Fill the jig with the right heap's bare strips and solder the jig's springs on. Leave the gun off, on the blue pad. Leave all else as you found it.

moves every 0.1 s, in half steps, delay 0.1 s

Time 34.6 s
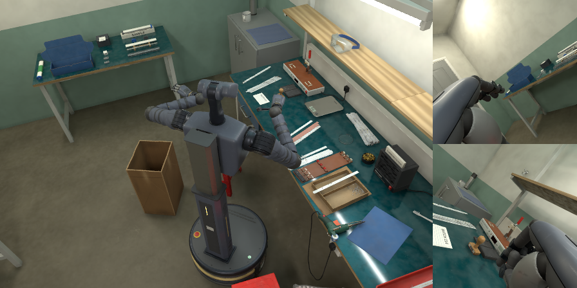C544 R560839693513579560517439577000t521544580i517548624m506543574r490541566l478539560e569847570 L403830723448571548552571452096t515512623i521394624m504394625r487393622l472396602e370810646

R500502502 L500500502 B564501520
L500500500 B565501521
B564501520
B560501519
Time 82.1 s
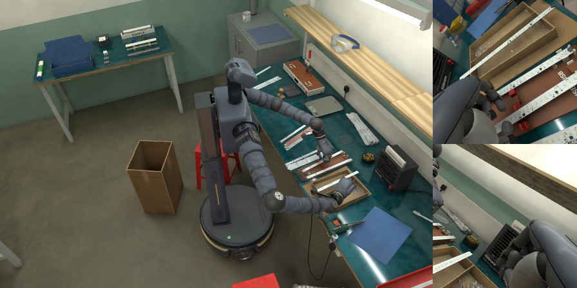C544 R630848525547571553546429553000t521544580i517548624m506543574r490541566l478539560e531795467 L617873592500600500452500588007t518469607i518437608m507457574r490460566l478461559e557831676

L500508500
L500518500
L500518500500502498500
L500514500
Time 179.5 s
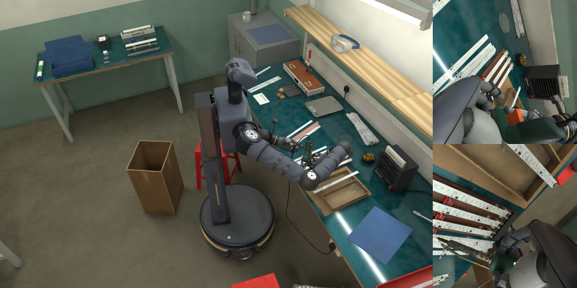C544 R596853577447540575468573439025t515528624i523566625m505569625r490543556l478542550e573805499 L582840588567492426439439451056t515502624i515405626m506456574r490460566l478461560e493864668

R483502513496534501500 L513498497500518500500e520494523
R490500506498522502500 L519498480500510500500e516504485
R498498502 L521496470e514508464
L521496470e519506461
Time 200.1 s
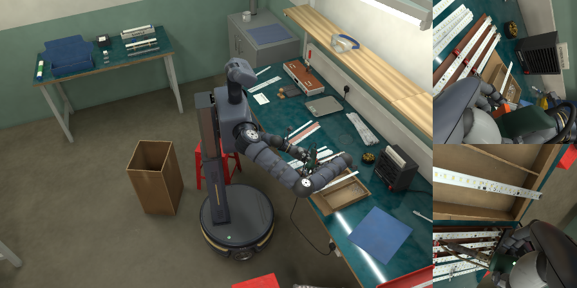C544 R600857564465543583456571445025t515527624i523565625m506568625r490543556l478542550e566805490 L595843567555492417432438461034t517488624i515423625m506455563r490458556l478458551e506863654

R500502500 L500504500
hold
hold
hold
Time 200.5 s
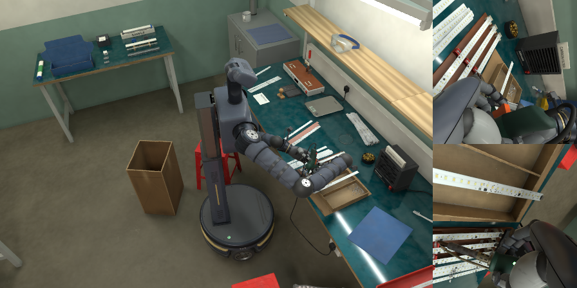C544 R601858564465543583456571445025t515527624i523565625m506568625r490543556l478542550e566805490 L595844567555492417432438461034t516488624i515423625m506455563r490458556l478458551e506863654

hold
hold
hold
hold
hold
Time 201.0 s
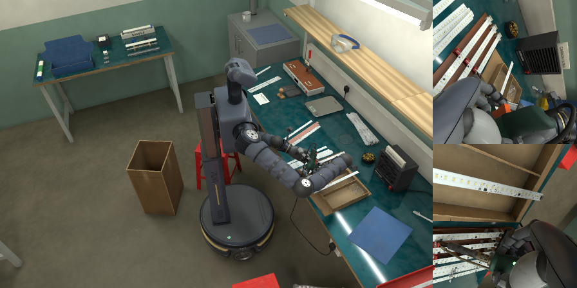C544 R601858564465543583456571445025t515527624i523565625m506568625r490543556l478542550e566805490 L595844567555492417432438461034t516488624i515423625m506455563r490458556l478458551e506864654

hold
hold
hold
hold
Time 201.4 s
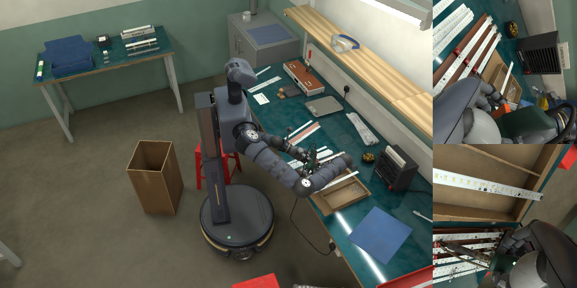C544 R601858564465543583456571445025t515527624i523565625m506568625r490543556l478542550e566805490 L595844567555492417432438461034t516488624i515423625m506455563r490458556l478458551e506864654

hold
hold
hold
hold
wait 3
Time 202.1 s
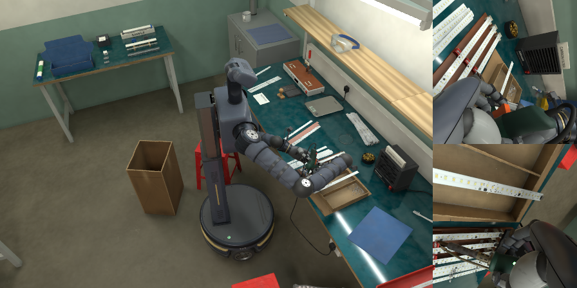C544 R601858564465543583456571445025t515527624i523565625m506568625r490543556l478542550e566805490 L595844567555492417432438461034t516488624i515423625m506455563r490458556l478458551e506864654

hold
hold
hold
hold
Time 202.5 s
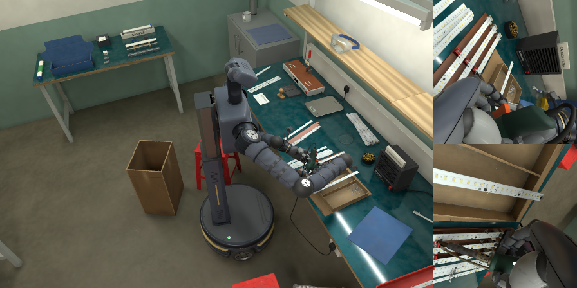C544 R601858564465543583456571445025t515527624i523565625m506568625r490543556l478542550e566805490 L595844567555492417432438461034t516488624i515423625m506455563r490458556l478458551e506864654

hold
hold
hold
hold
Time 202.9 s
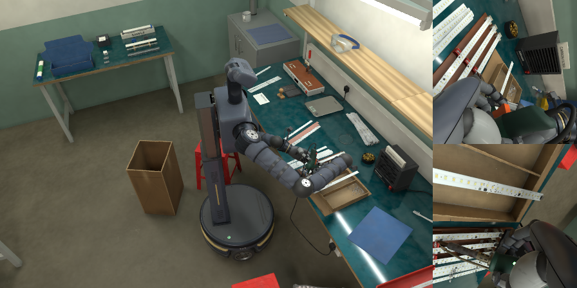C544 R601858564465543583456571445025t515527624i523565625m506568625r490543556l478542550e566805490 L595844567555492417432438461034t516488624i515423625m506455563r490458556l478458551e506864654

R498492500 L500494502
R498486500 L500488502
R499482504 L499486504
R496484509 L495486511
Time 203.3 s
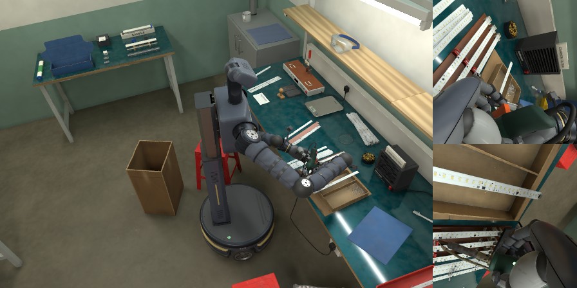C544 R600856564465543583456571445025t515527624i523565625m506568625r490543556l478542550e566805490 L595842567555492417432438461034t516488624i515423625m506455563r490458556l478458551e506863654

R491488521 L491490523
R487492530e507496506 L487494530e492502529
R485496530e505496503 L485500530e489502530
R485500521 L485502523e485502523
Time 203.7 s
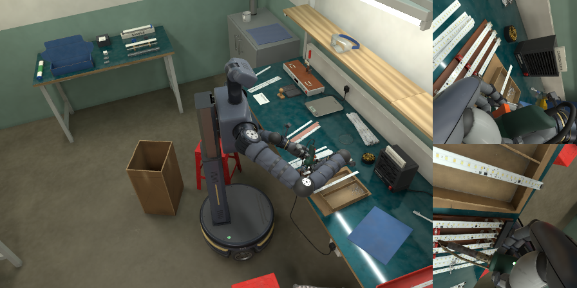C544 R598854569465543583456571445025t515527624i523565625m506568625r490543556l478542550e567804491 L593840572555492417432438461034t517488624i515423625m506455563r490458556l478458551e506864657

R490500510 L489502512e489500512
hold
hold
R500498500
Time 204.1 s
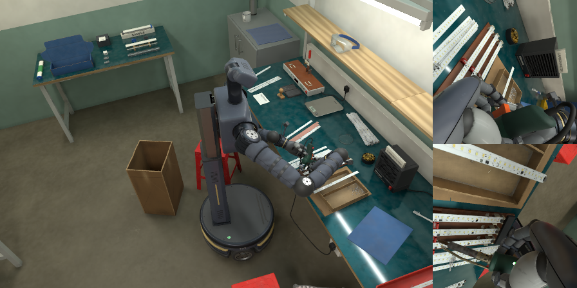C544 R596855571465543583456571445025t515527624i523565625m506568625r490543556l478542550e567804491 L592841574555492417432438461034t516488624i515423625m506455563r490458556l478458551e504864660

hold
hold
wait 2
Lt500477497i502519497r500499500
Lt499488499i501508499m500501504r500502502l501501503
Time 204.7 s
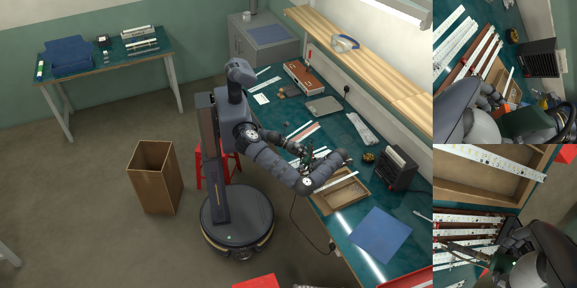C544 R596855571465543583456571445025t515527624i523565625m506568625r490543556l478542550e567804491 L592841574555492417432438461034t517488624i515423625m506455563r490458556l478458551e504864660

Lt499500500i500495500m500502508r500501505l501503505
Lt499504500i500492500m500500506r500502509l500502504
Lt499503500i500495500m500500506
Lt498502500m500500505l500500502
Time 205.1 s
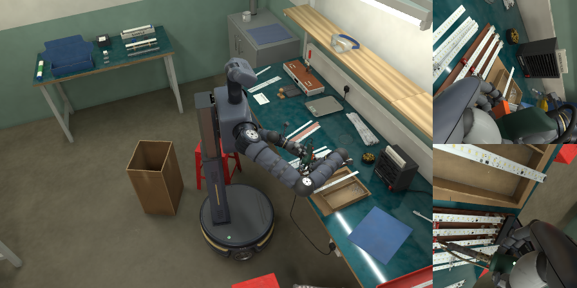C544 R596855571465543583456571445025t515527624i523565625m506568625r490543556l478542550e567804491 L592841574555492417432438461042t516492625i515414625m506457570r490460562l478461556e504864660

hold
Li500501500
Lt499500500l501500502
hold
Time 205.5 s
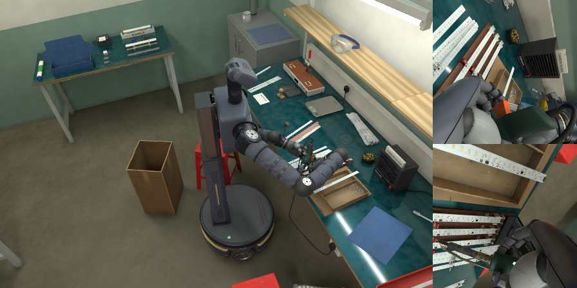C544 R596855571465543583456571445025t515527624i523565625m506568625r490543556l478542550e567804491 L592841574555492417432438461044t515494625i515413625m506457575r490460566l478461557e504864660

Lt499499499
Ll500500501
Lt500495500i500507500
Lt500487500i500512500
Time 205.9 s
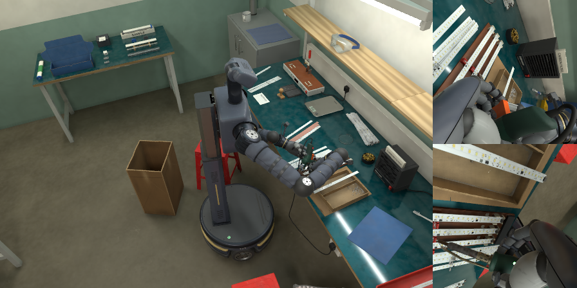C544 R596855571465543583456571445025t515527624i523565625m506568625r490543556l478542550e567804491 L592841574555492417432438461043t515493624i515413625m506457575r490460566l479461559e504864660

Lt500497500i500502500
Lt501489500i501510500m500500498r500499499l501500499
Lt501481498i502518498m500500497r500500497l501500497
Lt501477497i502523497m500500497
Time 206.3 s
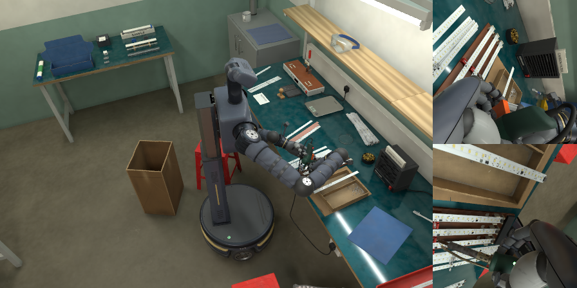C544 R596855571465543583456571445025t515527624i523565625m506568625r490543556l478542550e567804491 L592841574555492417432438461040t515490624i515414625m506457574r490460566l479461559e504864660

Lt501477497i502522497m500500497r500500497l501500497
Lt501477496i502522497m500500497r500500497
Lt500476496m500500497l500500498
Lt500476496i501522497m500500497r500500497l500500498
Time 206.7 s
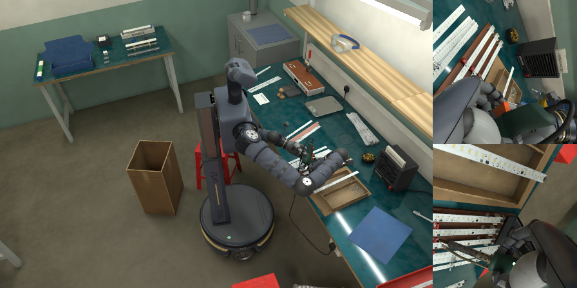C544 R597855571465543583456571445025t516527624i523565625m506568625r490543556l478542550e567804491 L592841574555492417432438461034t516487624i516420625m506456570r490460562l479461556e504864660

hold
Li502522496m500500497r500499497l500499498
hold
R500498500 Lt500475496m500500497r500499498l500499498
R502502502 L502506502
R503504505 L503508505
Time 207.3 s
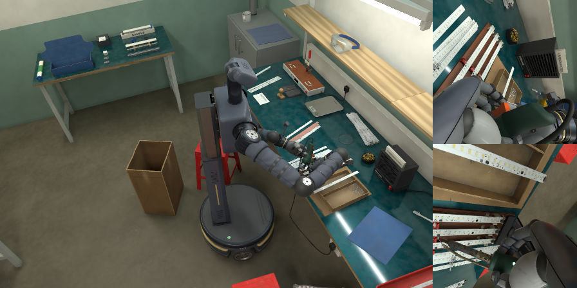C544 R597855571465543583456571445025t516527624i523566625m506568625r490543556l478542550e567804491 L592841574555492417432438461033t516486625i515421625m506456565r490459558l478459552e504864660

R503504505 L503508507t500475495i502522496m500499499r500499499l500499499
R502502502 L503506505
R500500502
Lr499498499
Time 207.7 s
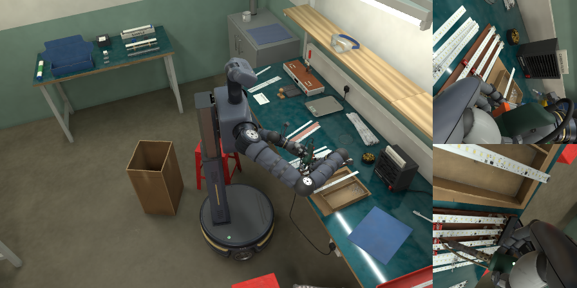C544 R597856572465543583456571445025t516527624i523566625m506568625r490543556l478542550e568805492 L592842575555492417432438461033t516486625i515421626m506456563r490459556l478458551e503864661

R500498500
hold
hold
R500500498 L500504500
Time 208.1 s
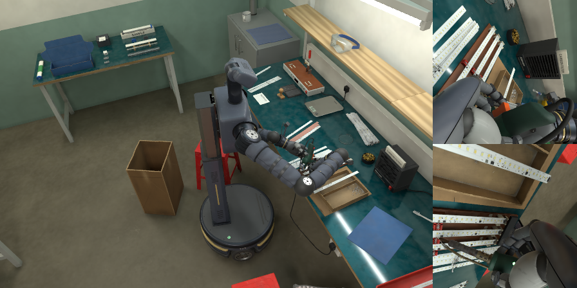C544 R597856572465543583456571445025t516527624i523566625m506568625r490543556l478542550e568805492 L592842575555492417432438461032t517486625i515421626m506455563r490457556l478458551e504864661

R500502498 L500506500
R500502500 L500506500
R500502500
Rt505536485 L500504500
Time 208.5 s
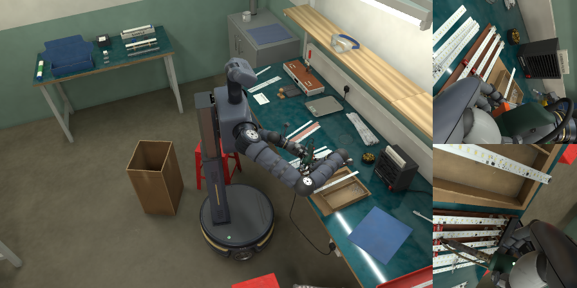C544 R597857572465543583456571445025t516527624i523566625m506568625r490543556l478542550e568805492 L592843575555492417432438461032t517486625i515421626m506455563r490457556l478458551e503864661

hold
hold
hold
R500498500
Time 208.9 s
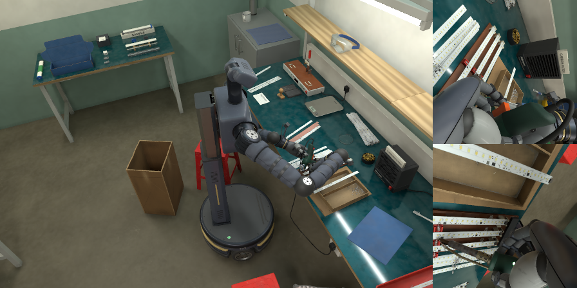C544 R597857572465543583456571445025t516527624i523566625m506568625r490543556l478542550e568805492 L592843575555492417432438461032t516486625i515421626m506455563r490457556l478458551e503864661

hold
hold
hold
hold
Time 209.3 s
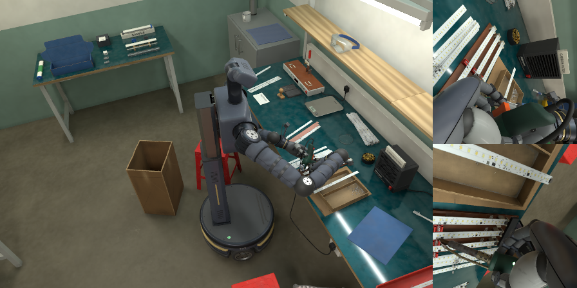C544 R597857572465543583456571445025t516527624i523566625m506568625r490543556l478542550e568805492 L592843575555492417432438461032t516486625i515421626m506455563r490457556l478458551e503864661

hold
hold
hold
hold
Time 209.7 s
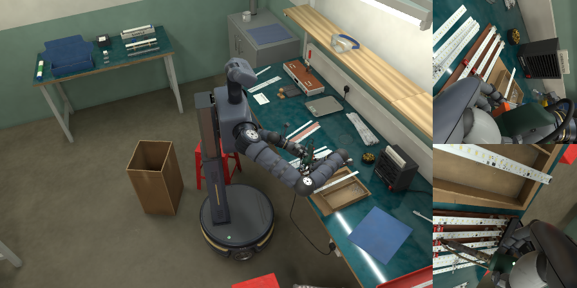C544 R597857572465543583456571445025t516527624i523566625m506568625r490543556l478542550e568805492 L592843575555492417432438461032t516486625i515421626m506455563r490457556l478458551e503864661

hold
hold
hold
hold
